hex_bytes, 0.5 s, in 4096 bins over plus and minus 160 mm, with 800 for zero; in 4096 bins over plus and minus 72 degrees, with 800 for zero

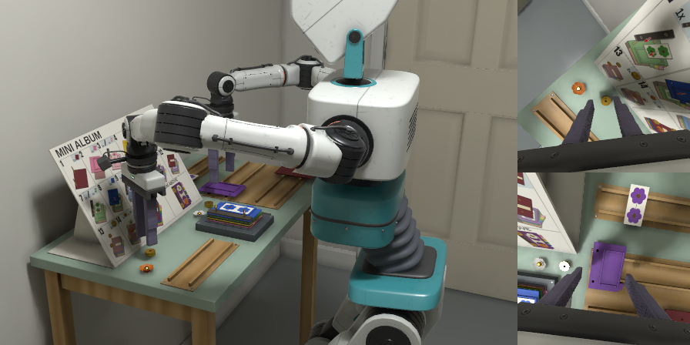R -101 675 1738, 0 100 0, 40 0 92, 90. L -256 683 1357, 0 100 0, -59 0 81, 41. Base. Camera 728, 0 36 93, 100 0 0

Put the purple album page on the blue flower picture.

82A83E8B28047FA7FE4C7800800800800800800AD7800800800
